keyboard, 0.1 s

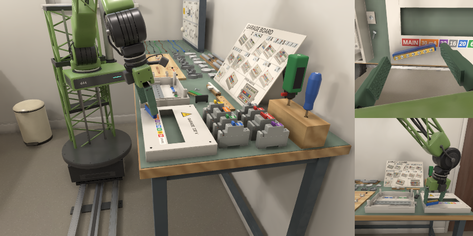R -93 312 719, 18 98 9, 43 0 -90, 92. Base. Camera 377, 0 45 90, 100 0 0

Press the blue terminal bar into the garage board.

> d2 f3 w1 k1 j2
